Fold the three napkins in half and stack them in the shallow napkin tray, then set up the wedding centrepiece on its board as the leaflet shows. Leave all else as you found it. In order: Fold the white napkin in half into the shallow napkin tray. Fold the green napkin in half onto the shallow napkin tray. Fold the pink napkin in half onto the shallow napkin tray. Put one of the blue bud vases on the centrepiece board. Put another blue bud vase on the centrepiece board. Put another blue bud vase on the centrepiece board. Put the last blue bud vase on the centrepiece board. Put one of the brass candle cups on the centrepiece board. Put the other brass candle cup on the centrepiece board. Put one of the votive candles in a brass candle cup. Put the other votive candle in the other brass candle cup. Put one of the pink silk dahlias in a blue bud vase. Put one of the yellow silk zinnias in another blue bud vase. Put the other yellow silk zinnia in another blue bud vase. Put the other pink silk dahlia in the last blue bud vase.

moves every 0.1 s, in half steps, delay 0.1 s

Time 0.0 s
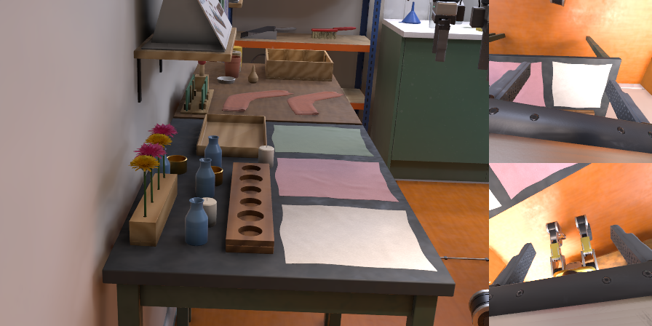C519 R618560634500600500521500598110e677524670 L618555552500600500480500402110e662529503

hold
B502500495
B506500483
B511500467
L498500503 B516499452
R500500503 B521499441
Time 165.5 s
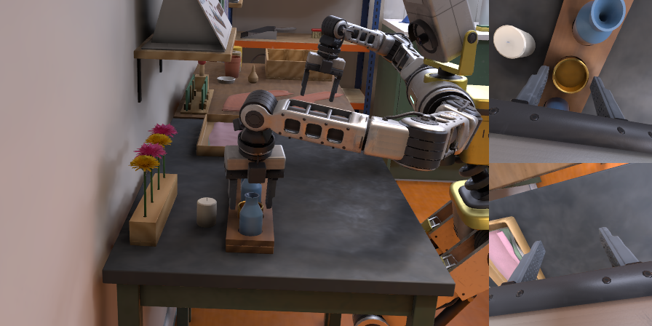C519 R557610726483599500598517499080e623577765 L506622542497597526599500514062e579580517

L497470495500500500497
L476478504
L455488513
L441496517500498500500
L439502516
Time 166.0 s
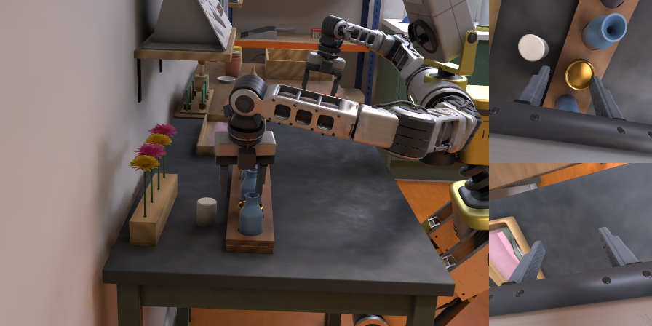C519 R557610726483599500598517499080e623577765 L500616542497597526599499514059e574576521

L440512512499498502500
L444520507499498502497
L455520505
L469516504499498502500
L483508502
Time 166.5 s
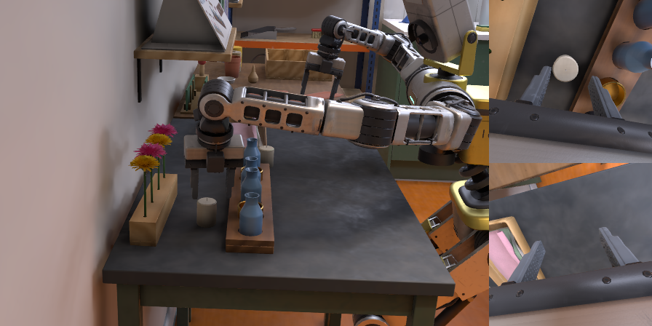C519 R557611726483598500598517499080e623577765 L486620545496597526599500516056e560576533

hold
hold
hold
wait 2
L500506500
L499512502
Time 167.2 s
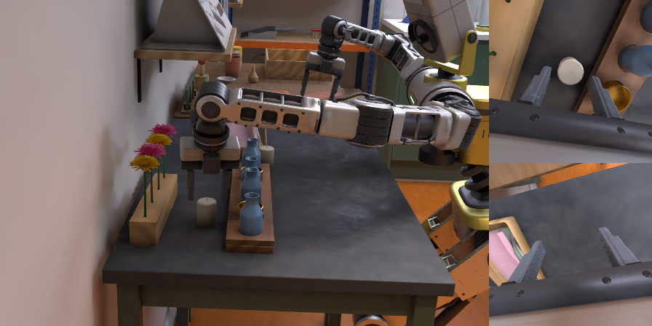C519 R557610726483599500598517499080e623577765 L485621545495597525599500516056e559576535

L499520504
L497524508503498500500
L497528508
L498528506
L499520504
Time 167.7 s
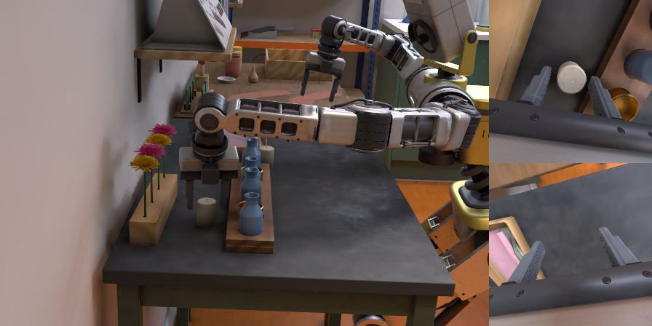C519 R557610726483599500599517499080e623577765 L484627546496596526599500517056e558578535

L499514502
L499508502
hold
hold
hold
L500500500500500500494
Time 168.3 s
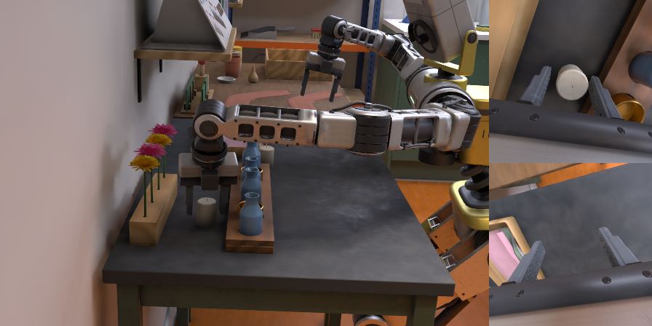C519 R557610726483599500598517499080e623577765 L484629547496596526599500517056e558580534

hold
L500500500500500500494
hold
L500500500500500500494
hold
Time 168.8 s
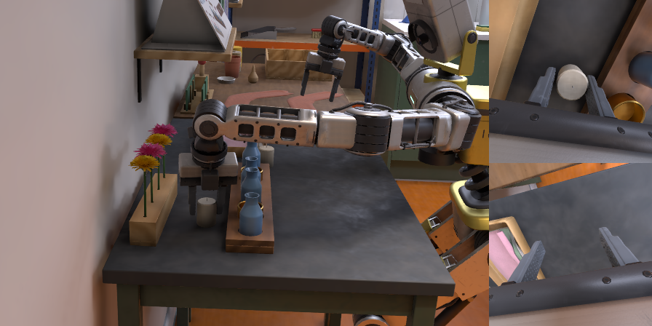C519 R557610726483599500598517499080e623577765 L484629547496596526599500517039e558580534

L500500500500500500494
hold
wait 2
L500492500
L501482498
L501468498
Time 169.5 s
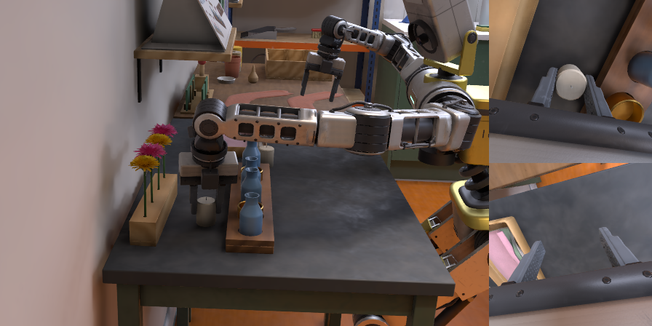C519 R557611726483599500599517499080e623577765 L484628547496596526599500517039e558580534

L501462498
L501460498
L504462498
L511466499
L521470496
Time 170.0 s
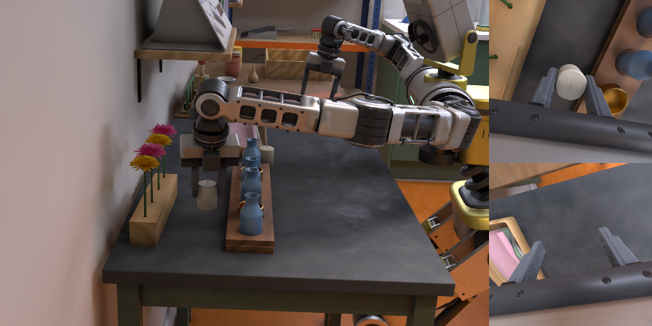C519 R557611726483599500599517499080e623577765 L485619546496596526598500517039e558576535

L532476495
L541480494e537486463
L542488492
L541496494
L541504494
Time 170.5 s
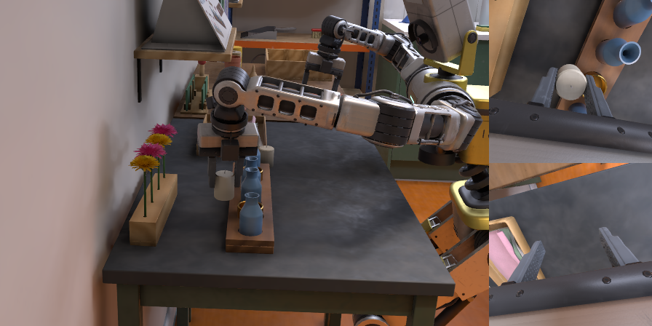C519 R557610726483599500598517499080e623577765 L494614545495596526598500517039e566573527

L542504495
L542504495
L536504496
L528504497
L520502498
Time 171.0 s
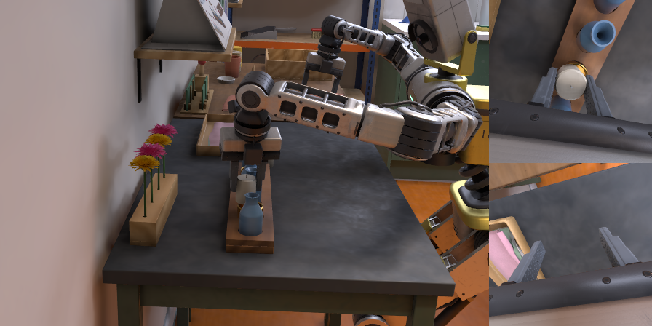C519 R557610726483599500599517499080e623577765 L504615543495596526598500517039e576576519

hold
L503500500
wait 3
L500502500
L500504500
L500506500
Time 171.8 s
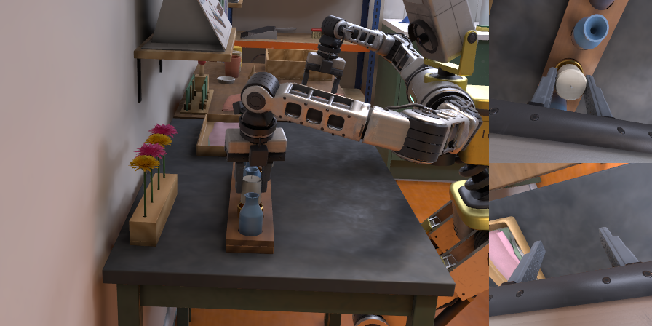C519 R557610726483599500599517499080e623577765 L506615543496596526599500517039e578576518

L498508499
L500512500
L501514498
L501516498
L500516500
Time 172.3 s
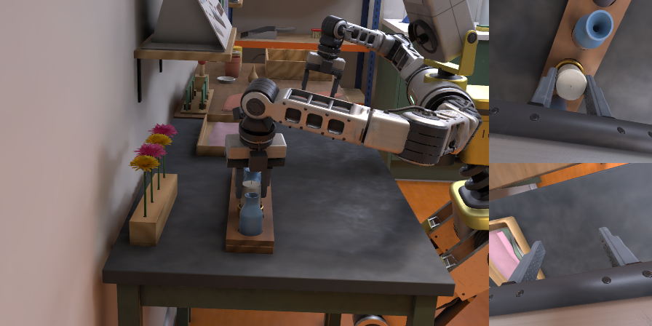C519 R557610726483599500598517499080e623577765 L506618543496596526598500517039e579577517

L500516500
L500512500
L500508500
hold
hold
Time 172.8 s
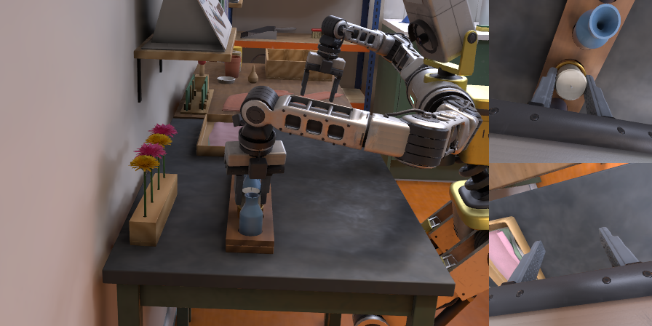C519 R557610726483598500598517499080e623577765 L506621543496596526599500517039e579578517

L500502500500500500517
hold
hold
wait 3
L500490497
L501480496
